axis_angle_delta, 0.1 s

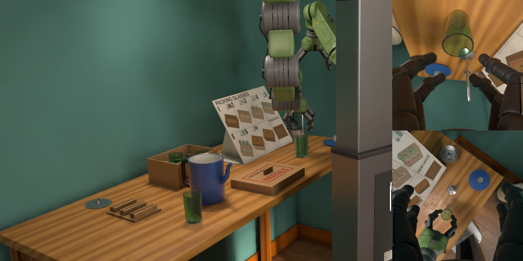R 490 -293 375, 35 -23 -91, -55 -84 -1, 126, tips 18 -74 147, 18 74 147, -18 74 147, -18 -74 147. L 440 -185 139, 24 -41 -88, 86 51 0, 62, tips 19 39 146, 18 -39 147, -18 -28 146, -18 28 146. Base. Camera -1169 1215 640, 85 -47 -23, -50 -87 -7

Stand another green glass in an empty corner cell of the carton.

right position: 0.0 0.0 0.0; thumb: 0.0 0.0 0.0; index: 0.0 0.0 0.0; middle: 0.0 0.0 0.0; ring: 0.0 0.0 0.0
left position: 0.4 -0.4 -2.7; rotation: -0.02 -0.28 -0.96 0.2; gripper: 6.8; thumb: 0.0 0.3 0.0; index: 0.0 -0.3 0.0; middle: 0.0 -1.5 0.1; ring: 0.0 1.4 0.1
base: 0.0 0.0 0.0
